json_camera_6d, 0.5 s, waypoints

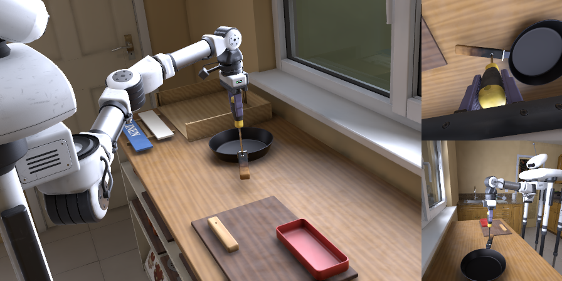R 80 -92 1518, 14 90 40, -32 -34 88, 32. Base. Camera 760, -12 -91 -40
{"arm": {"position": [0.080, -0.092, 1.518], "rotation": [-0.938, 0.253, -0.238, -0.317, -0.343, 0.884], "gripper": 0.032}, "base": [0.000, 0.000, 0.000]}

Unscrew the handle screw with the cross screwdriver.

{"arm": {"position": [0.078, -0.097, 1.517], "rotation": [-0.936, -0.016, 0.351, 0.323, -0.427, 0.845], "gripper": 0.023}, "base": [0.000, 0.000, 0.000]}
